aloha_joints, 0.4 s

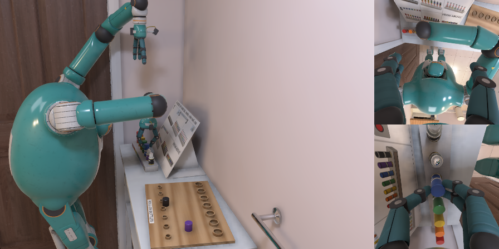R joints 99 26 -83 93 -82 80 86, 378 54 89, -7 1 -100, -100 0 7, 18, tips 0 -18 145, 12 18 146, -12 16 146. L joints 148 37 -84 62 -42 114 -24, 340 -4 528, 0 0 -100, 0 -100 0, 126, tips 0 75 145, 12 -74 147, -12 -74 147. Torso joints 486. Base. Camera 30 -1487 723, 32 89 -32, 94 -33 3
[2.580, 0.639, -1.467, 1.076, -0.731, 1.986, -0.418, 1.00, 0.000, 0.075, 0.145, 0.012, -0.074, 0.147, -0.012, -0.074, 0.147, 1.736, 0.455, -1.448, 1.626, -1.429, 1.399, 1.497, 0.14, 0.000, -0.018, 0.145, 0.012, 0.018, 0.146, -0.012, 0.016, 0.146, 0.486, 0.000, 0.000, 0.000]

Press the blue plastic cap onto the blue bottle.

[2.582, 0.640, -1.467, 1.076, -0.731, 1.987, -0.417, 1.00, 0.000, 0.075, 0.145, 0.012, -0.074, 0.147, -0.012, -0.074, 0.147, 1.744, 0.465, -1.443, 1.636, -1.422, 1.406, 1.500, 0.23, 0.000, -0.024, 0.145, 0.012, 0.024, 0.146, -0.012, 0.023, 0.146, 0.486, 0.000, 0.000, 0.000]
